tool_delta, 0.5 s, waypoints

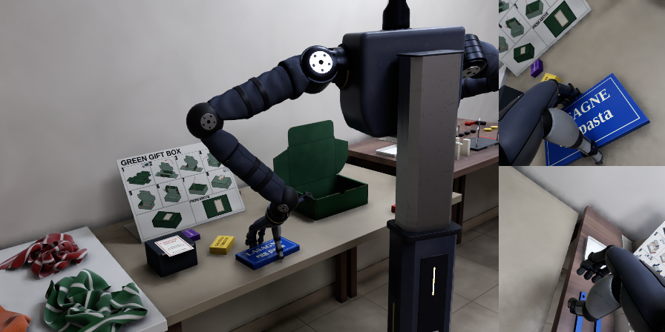R 641 475 1831, 0 100 0, -41 0 91, 40, tips 15 19 124, 21 74 125, 4 74 125, -12 75 121, -27 77 110. L 18 640 1255, 0 100 0, 60 0 -80, 93, tips 15 8 124, 21 -100 125, 4 -101 125, -12 -101 122, -28 -101 104. Base. Camera 658, -2 28 96, 100 7 0

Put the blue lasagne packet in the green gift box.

R499500500500500498499t500500500m500500500r500500500l500500500 L500500500500500501480t500468503i499517502m500509500r500506500l500505503 B500500500
